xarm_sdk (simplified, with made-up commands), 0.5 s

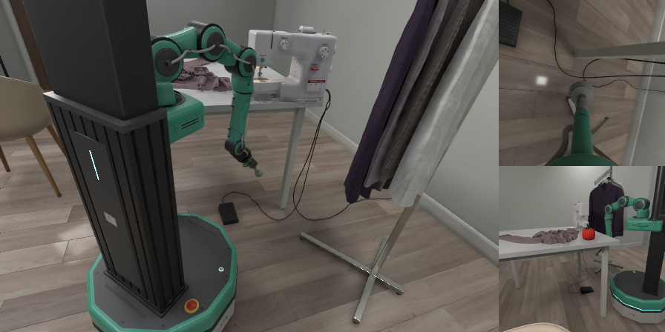R 519 -105 420, 62 -14 -77, 73 -26 64, 40. Camera -415 -547 1119, 74 40 -54, 51 -86 7
arm.set_servo_cartesian([518.5, -105.3, 419.7, 140.4, -3.4, 72.9])
arm.set_gripper_position(850)

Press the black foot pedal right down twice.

arm.set_servo_cartesian([518.1, -105.4, 389.4, 140.4, -3.3, 72.9])
